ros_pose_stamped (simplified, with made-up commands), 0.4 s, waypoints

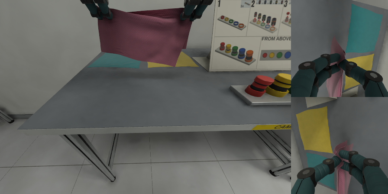R 496 -101 200, 43 1 -90, -90 -1 -43, 0, tips 0 -6 144, 12 7 146, -12 6 145. L 497 98 202, 43 0 -90, 90 0 43, 0, tips 0 7 144, 12 -6 145, -12 -4 146. Base. Head 0 40. Camera 190 0 196, 77 0 -64, 0 -100 0
right_pose: {position: {x: 0.4959, y: -0.1007, z: 0.2002}, orientation: {x: -0.692, y: 0.687, z: -0.154, w: 0.157}}
right_gripper: {position: 0.0000}
right_thumb: {thumb_x: 0.0000, thumb_y: -0.0061, thumb_z: 0.1437}
right_index: {index_x: 0.0115, index_y: 0.0067, index_z: 0.1462}
right_middle: {middle_x: -0.0115, middle_y: 0.0063, middle_z: 0.1450}
left_pose: {position: {x: 0.4967, y: 0.0985, z: 0.2020}, orientation: {x: 0.689, y: 0.691, z: 0.155, w: 0.155}}
left_gripper: {position: 0.0000}
left_thumb: {thumb_x: 0.0000, thumb_y: 0.0072, thumb_z: 0.1437}
left_index: {index_x: 0.0115, index_y: -0.0064, index_z: 0.1451}
left_middle: {middle_x: -0.0115, middle_y: -0.0044, middle_z: 0.1460}
base: {forward: 0.0000, left: 0.0000, turn_left: 0.000}
head: {pan: 0.001, tilt: 0.699}

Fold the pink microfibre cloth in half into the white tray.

right_pose: {position: {x: 0.4965, y: -0.1009, z: 0.1998}, orientation: {x: -0.692, y: 0.687, z: -0.154, w: 0.157}}
right_thumb: {thumb_x: 0.0000, thumb_y: 0.0048, thumb_z: 0.1385}
right_index: {index_x: 0.0115, index_y: -0.0040, index_z: 0.1418}
right_middle: {middle_x: -0.0115, middle_y: -0.0001, middle_z: 0.1424}
left_pose: {position: {x: 0.4971, y: 0.0982, z: 0.2018}, orientation: {x: 0.689, y: 0.691, z: 0.155, w: 0.154}}
left_thumb: {thumb_x: 0.0000, thumb_y: -0.0036, thumb_z: 0.1386}
left_index: {index_x: 0.0115, index_y: 0.0011, index_z: 0.1419}
left_middle: {middle_x: -0.0115, middle_y: 0.0066, middle_z: 0.1409}
base: {forward: 0.0027, left: -0.0516, turn_left: 0.003}
